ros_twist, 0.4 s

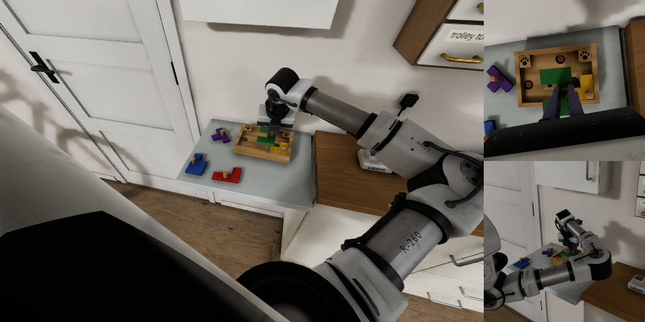R 729 223 106, 34 16 -93, 41 -91 0, 14. Camera 237 42 521, 56 36 -75, 53 -85 0

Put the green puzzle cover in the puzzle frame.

twist: {linear: {x: 0.023, y: 0.029, z: -0.024}, angular: {x: 0.00, y: 0.00, z: -0.01}}
gripper: {position: 0.000}
